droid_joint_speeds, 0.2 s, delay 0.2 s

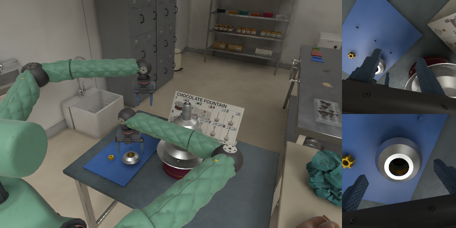R joints 90 22 -90 110 -91 90 -120, 647 86 89, 0 0 -100, 47 -88 0, 110. L joints 111 33 -100 90 107 -91 -96, 840 114 271, 0 0 -100, 47 -88 0, 58. Torso joints 477. Base. Camera -51 -490 885, 76 37 -54, 46 -89 3

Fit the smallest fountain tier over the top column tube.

[-0.11, 0.02, -0.08, 0.02, -0.16, -0.10, 0.00, 0.00, 0.00, 0.00, 0.00, 0.00, 0.00, 0.00, 0.00, 0.47, 0.000, 0.000, 0.000, 0.00]
